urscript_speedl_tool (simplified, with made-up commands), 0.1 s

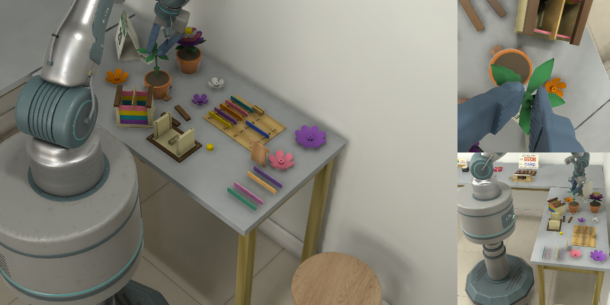R -176 1247 1581, -32 95 6, -94 -33 11, 13. Camera 2058, 2 72 69, 100 -3 0

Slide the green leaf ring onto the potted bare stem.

speedl(in_tool([-0.010, -0.018, 0.017, 0.00, 0.00, 0.00]), a=5)
rq_move(224)
